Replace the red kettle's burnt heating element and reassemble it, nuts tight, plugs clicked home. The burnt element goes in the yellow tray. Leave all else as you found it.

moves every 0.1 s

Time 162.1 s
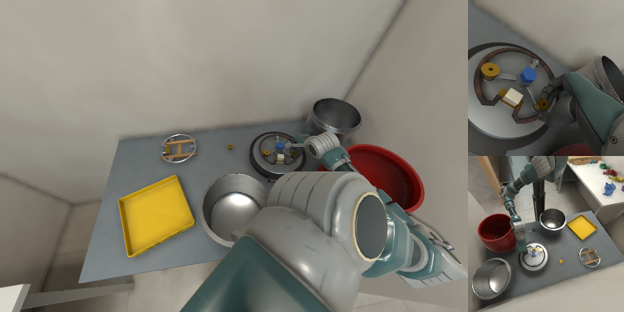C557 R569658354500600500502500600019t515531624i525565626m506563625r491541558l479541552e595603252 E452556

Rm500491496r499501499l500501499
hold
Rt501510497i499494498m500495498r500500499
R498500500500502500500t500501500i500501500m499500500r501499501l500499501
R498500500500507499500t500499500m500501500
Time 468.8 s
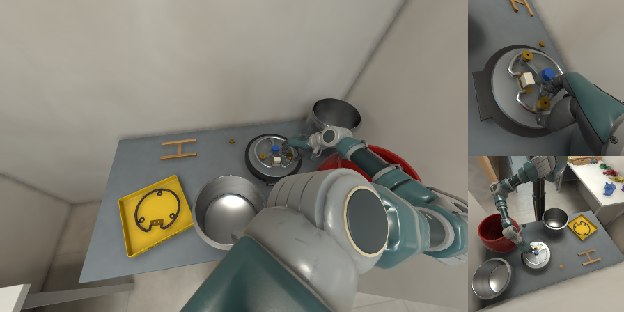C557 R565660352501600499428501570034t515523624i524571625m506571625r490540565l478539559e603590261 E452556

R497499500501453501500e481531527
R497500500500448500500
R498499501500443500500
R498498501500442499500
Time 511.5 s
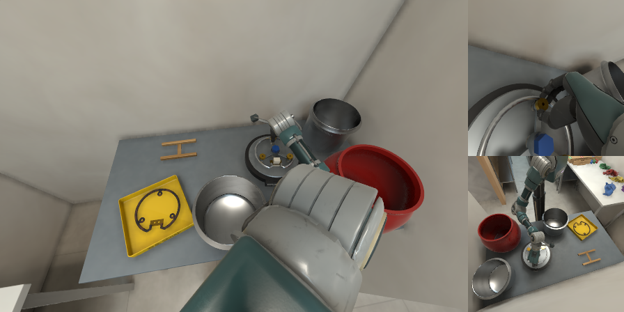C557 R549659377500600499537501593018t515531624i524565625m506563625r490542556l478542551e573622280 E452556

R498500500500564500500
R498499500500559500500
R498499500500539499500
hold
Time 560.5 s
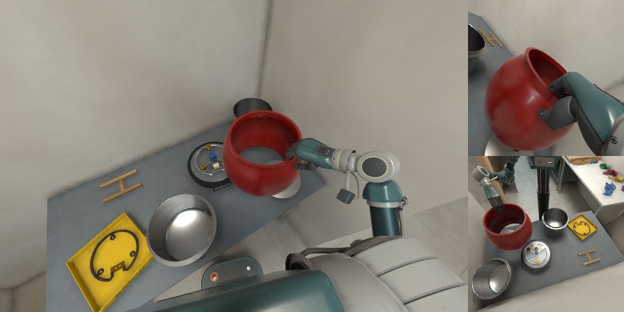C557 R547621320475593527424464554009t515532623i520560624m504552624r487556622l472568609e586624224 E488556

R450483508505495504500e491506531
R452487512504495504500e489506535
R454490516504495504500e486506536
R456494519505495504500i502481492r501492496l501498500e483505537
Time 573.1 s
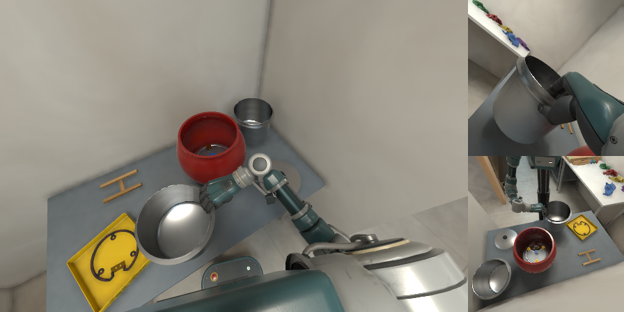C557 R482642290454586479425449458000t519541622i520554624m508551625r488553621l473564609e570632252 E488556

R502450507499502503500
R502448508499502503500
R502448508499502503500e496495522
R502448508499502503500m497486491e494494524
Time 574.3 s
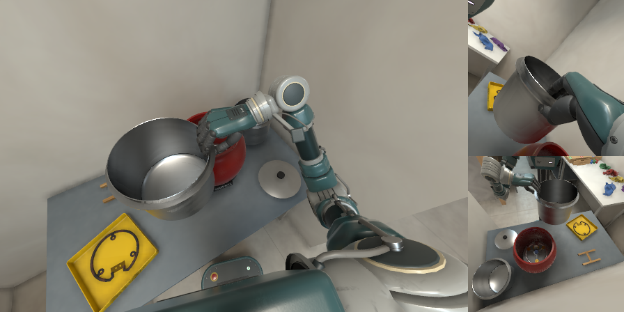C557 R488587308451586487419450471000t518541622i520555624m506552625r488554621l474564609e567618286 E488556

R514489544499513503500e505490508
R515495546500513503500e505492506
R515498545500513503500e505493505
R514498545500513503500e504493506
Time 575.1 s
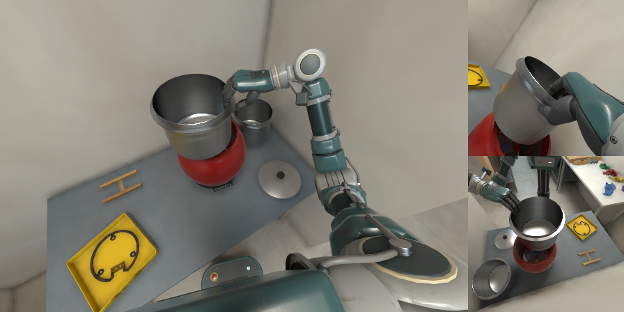C557 R500586347449586504414449501000t517540622i520555624m506551625r488553621l474564609e571611292 E488556

R510496529501509503500e499494507
R507497521501506503500e498496505
R504496513501504503500e498497503
Re498499501
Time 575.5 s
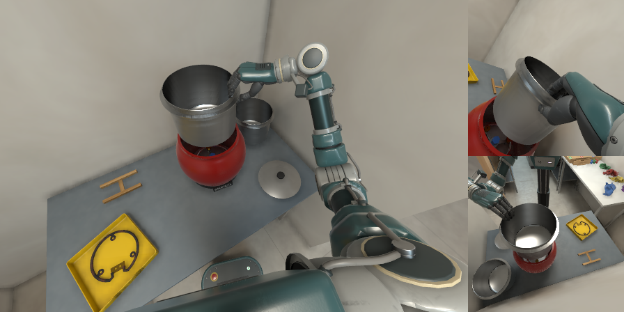C557 R502586355450586508414449509000t517540622i520555624m506551625r488553621l474564609e571608294 E488556

hold
R499497497502500503500
hold
R500497498502500503500i498476488r501494497
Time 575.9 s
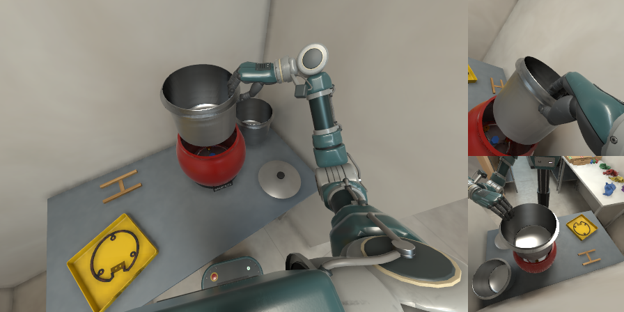C557 R502586355450586508414449508000t517540622i521555624m506551625r488553621l474564609e571608294 E488556

hold
R499500498
R499505498
R499510498501500502500
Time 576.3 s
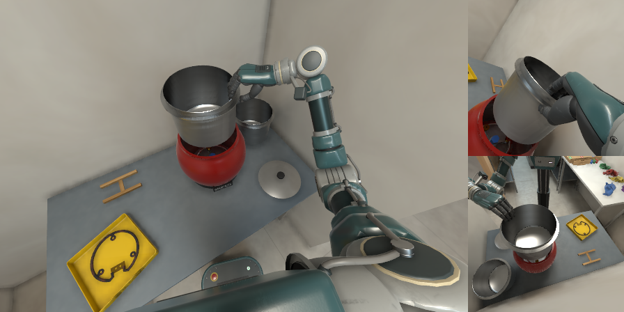C557 R502588355450586509414449508000t517540623i522555624m506551625r489553621l474564609e571609294 E488556

R499513498
R499513498501500502500
R499512498500500502500
R499511498
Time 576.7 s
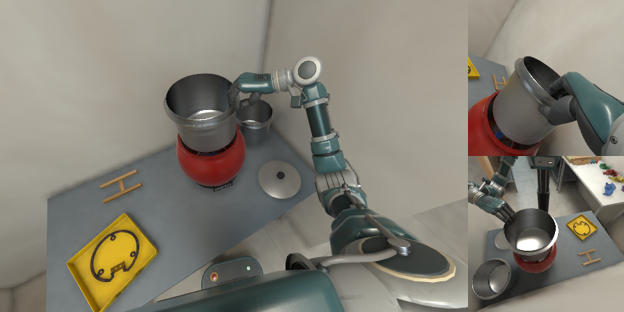C557 R502594355451587508414450508000t517540623i522555624m506551625r489553621l474564609e571611291 E488556

R499511498
R499511498
R499510498
R500507498i497477488
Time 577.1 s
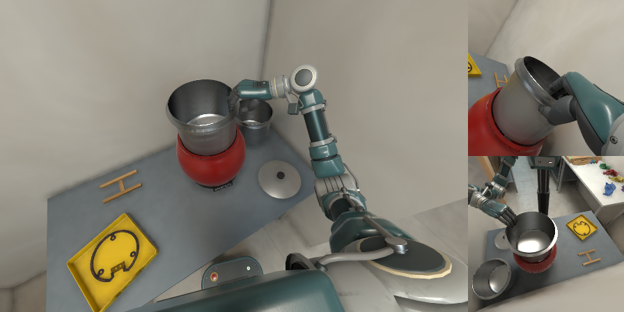C557 R502600355451587508414450509000t517540623i522555624m506551625r489553621l474564609e571614289 E488556

hold
hold
hold
hold
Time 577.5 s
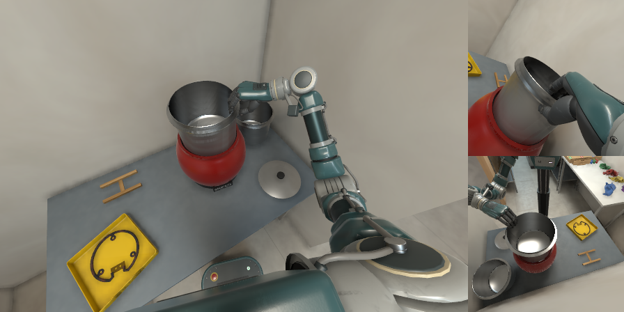C557 R502601355451587508414450509000t517540623i522555624m506551625r489553621l474564609e571614288 E488556

hold
R499497498
R499496498
hold
hold
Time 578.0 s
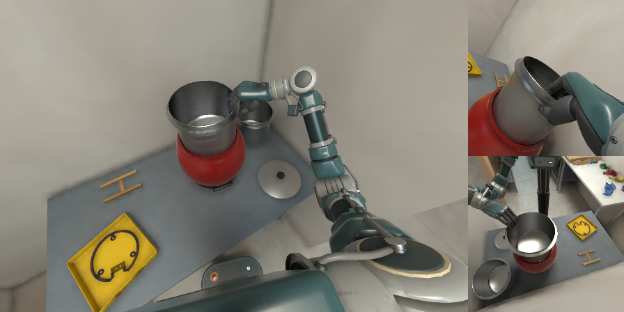C557 R502601355451587508414450509000t517540623i522555624m506551625r489553621l474564609e571614288 E488556

hold
R499501497
R499506497500500503500
R499512497
R499515498
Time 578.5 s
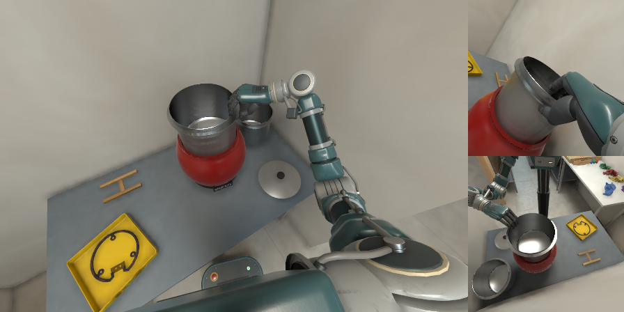C557 R502604355451587507414450509000t517540623i522555624m506551625r489553621l474564609e571615287 E488556

R499517498
R500518498
R500516498
R500514498
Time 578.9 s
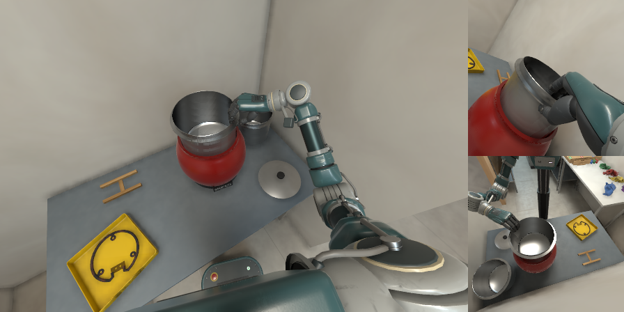C557 R502612355451587507414450509000t517540623i522555624m506551625r489553621l474564609e571618284 E488556

R499507499
hold
R499497498
hold
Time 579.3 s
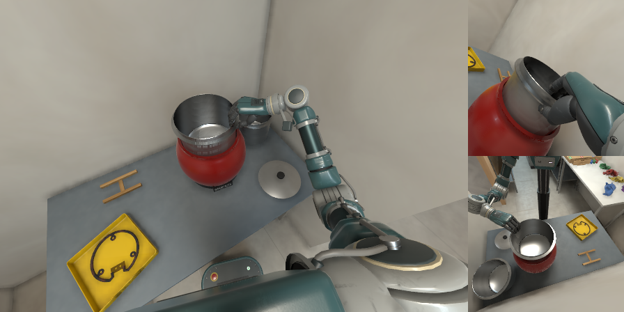C557 R502615355451587507414450509000t517540623i522555624m506551625r489553621l474564609e571619283 E488556

hold
R500500499500500503500
R500504499499500503500t497537478i497478489m500487492r500493497l499497499
R500510499
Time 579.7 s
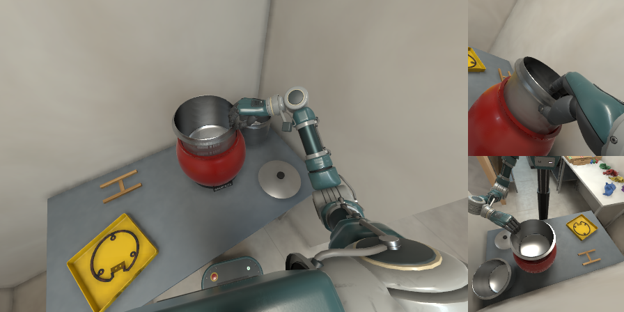C557 R502617355451587506414450510000t517540623i522555624m502551625r488553621l474564609e570619283 E488556

R500513498m501488493
R500515498i497477489m503491495r501493497
R500515498
R500514498t497538477m503490494
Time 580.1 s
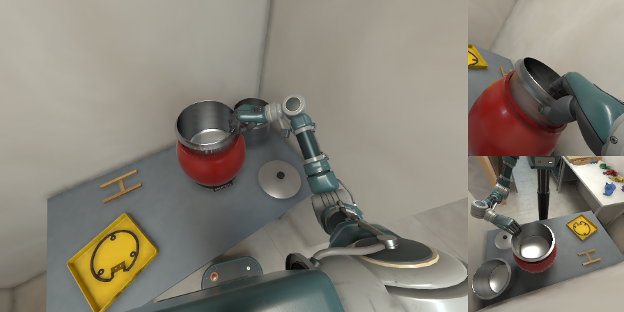C557 R502624355450587506414450510000t517540623i522555625m502551625r488552621l474563608e570621280 E488556

R500512498
R499506498
hold
hold
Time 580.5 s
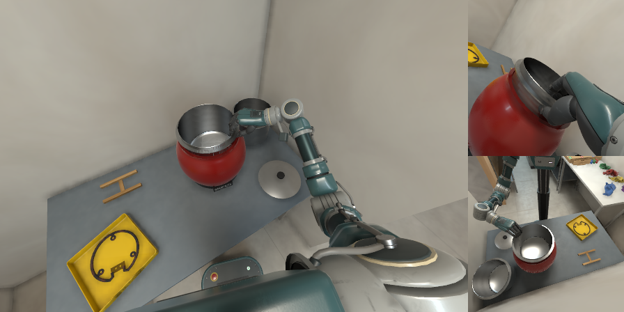C557 R502627355451587506414450510000t516540623i522555625m502551625r488552621l474563608e570621279 E488556

R500497499
Ri497477488m503489493r501492496
hold
R499497498501500502500
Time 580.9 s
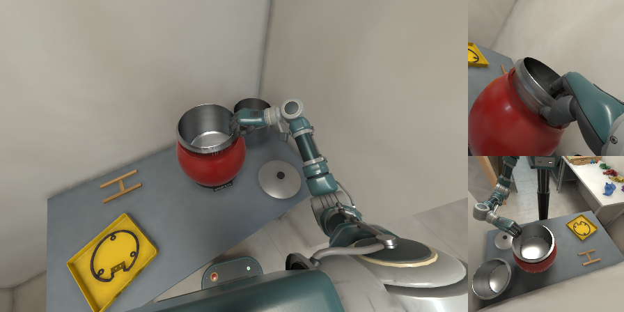C557 R502627355451587506414450510000t517540623i522555624m508551625r488552621l474563608e569621279 E488556

R499498498501500501500m497486492
R499499498501500499500
R499500498500500498500
R500501498500500498500
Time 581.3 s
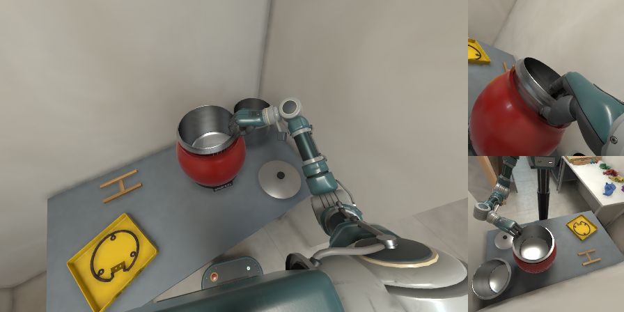C557 R502628355455589505412455510000t516540623i522555624m507551625r487552621l474563608e570621280 E488556

R500501498500500498500
R500501498501499498500
R500501498501499498500
R500501498501500498500
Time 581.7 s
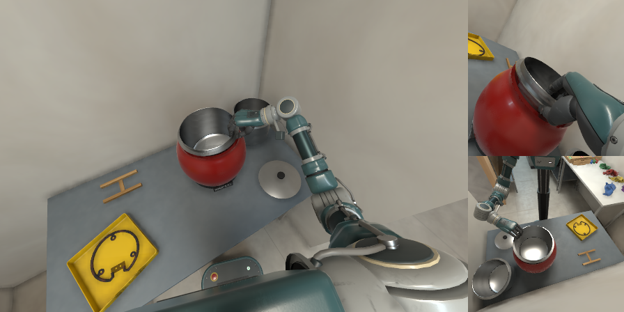C557 R502630355460591505409459510000t516540623i522555624m507551625r487552621l474563608e570620281 E488556

hold
R501498498
hold
hold
R501499498499500499500t497521491i499488495m498492496r501496498l500499500
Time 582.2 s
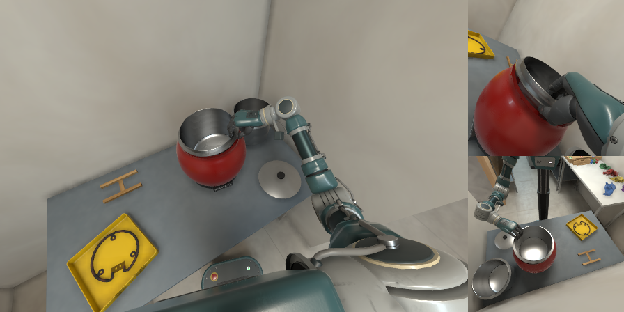C557 R502630355461592505409460510000t516540623i522555624m507551625r487552621l474563608e570620281 E488556

Rt500501500i500499500m500499500r500499500l500499500
Rt500499500i500501500m501501500r500501500l500501500
Rt500499500i500501500m501501500r500502500l500502500
Rt499499499i500501499m501502499r500502499l500503500
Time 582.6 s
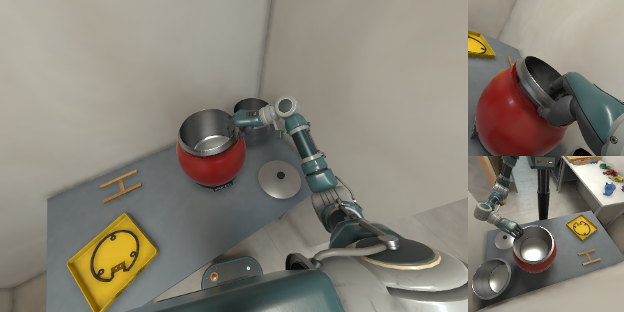C557 R502630355462592504408462511004t517536624i522558625m507553626r487554622l473564608e570620282 E488556

Rt500499499i500501499m500502499r500502499l500503500
R500500498t499493500i500508500m500511499r500510500l500506501
Rt499486500i500516500m498519499r499517500l499510501
Rt498478500i500523499m498522499r500519500l500515501
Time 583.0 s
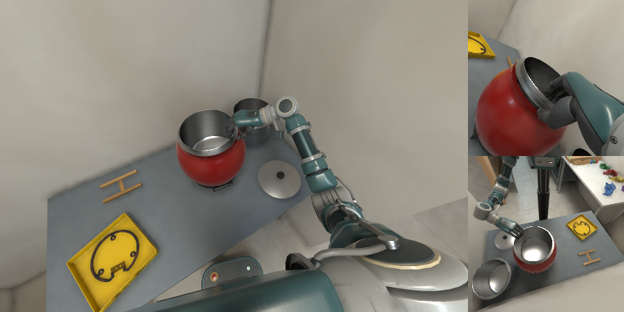C557 R502630356461592504409461511022t516529623i522566625m507565625r487565621l473571609e570620282 E488556

Rt498478500i499513500m498513500r500513500l500514500
Rt499493501i499503501m498505501l500507499
Rt500502501l500501499
Rl500497500
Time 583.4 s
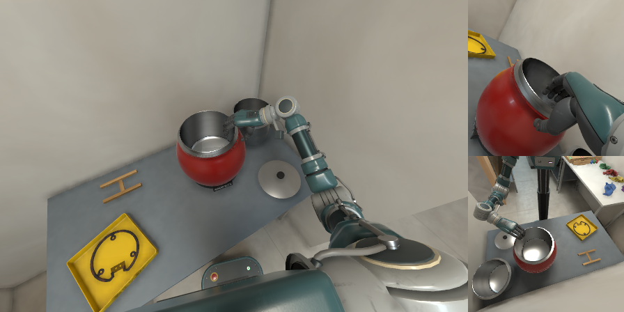C557 R502631356462592504408461511050t514513624i521578626m504578626r487577621l473583609e570620282 E488556

Rl500497500
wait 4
R499500499
hold
hold
hold
R499490498
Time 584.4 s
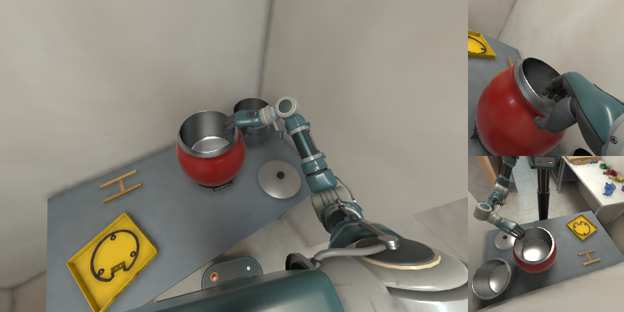C557 R502631356462592504408461511047t515516624i521577626m504578626r487577621l473580609e570620282 E488556

R500480499i500501500m500501500r500502500l500501500
R503474503501502500500
R508476510500505499500
R519484521500510499500
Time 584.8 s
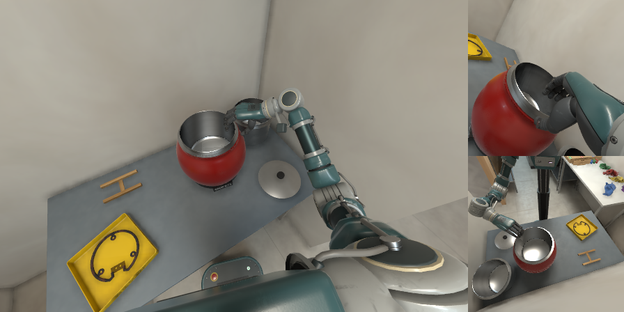C557 R503623357462592505409461512048t515516624i521578626m504578626r487579621l473581609e571617285 E488556

R529493533500515499500
R535499539500518499500
R536501541500519499500e502493508
R536506541500519498500
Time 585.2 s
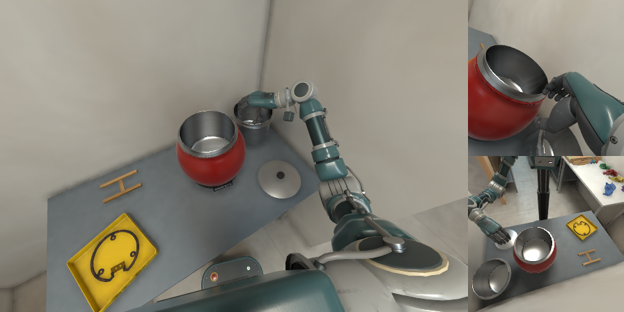C557 R517621373465593513414463534048t515516624i521578626m504579626r487579621l473581609e573614288 E488556

R534513539500518498500
R533521537500517498500
R531530534500516499500
R528537532500515499500
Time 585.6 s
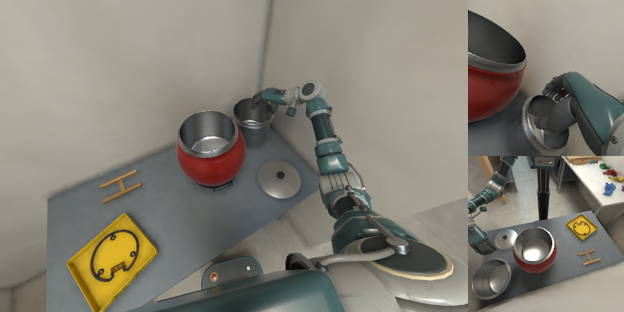C557 R531629389471594520424465554048t515516624i521578626m504579626r487579621l473581609e573612290 E488556

R525539530500514499500
R522539526500512499500
R519537522501511499500
R512532513501507499500
